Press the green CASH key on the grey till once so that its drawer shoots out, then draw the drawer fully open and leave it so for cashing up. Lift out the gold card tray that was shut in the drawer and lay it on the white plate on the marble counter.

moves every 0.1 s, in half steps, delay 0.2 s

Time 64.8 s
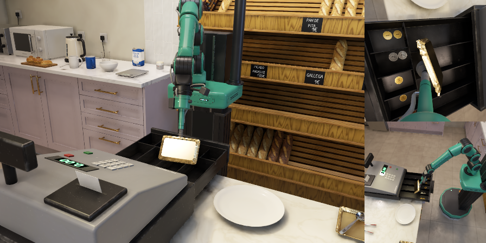C521 R498619499496591459447464423040e506513594

R491492478
R491496476
R491498476500502500500
R492500479
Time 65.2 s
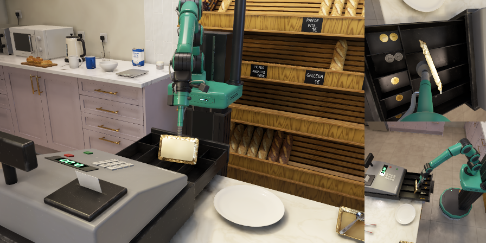C521 R497617495496591460447464423040e505515591

R493502481
R495502487
R496502491
hold
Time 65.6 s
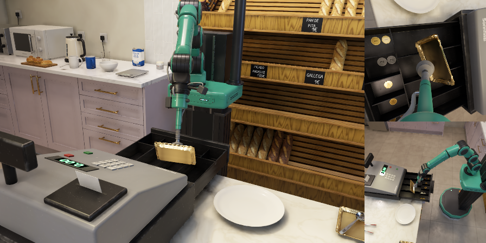C521 R496617489496592460446464423040e505518587

hold
hold
hold
R496500491
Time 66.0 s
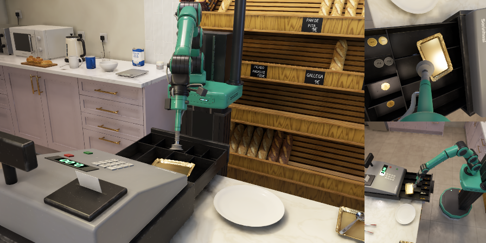C521 R495617488496591460446464424040e505519587

R493504477
R491506465502502499500
R489508459
R490510457
R491510459500500500500
